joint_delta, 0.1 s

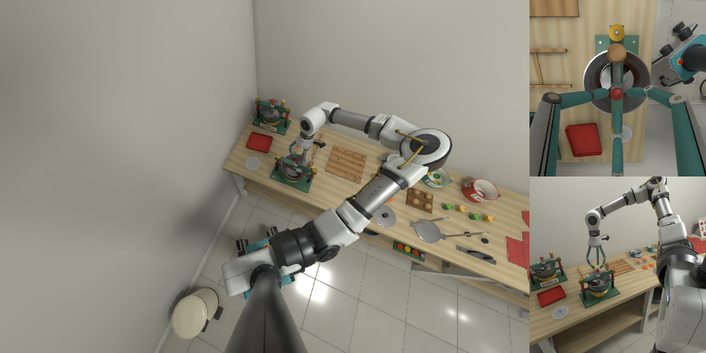R joints -22 127 10 108 -61 65 95, 439 -353 1055, 0 0 -100, -30 95 0, 34, tips 0 -24 199, 20 12 200, -20 12 200. Torso joints 390. Camera 48 -29 1891, 38 -13 -92, -32 -95 0

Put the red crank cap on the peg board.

R471500497502486469506500t500500500i500500500m501500500
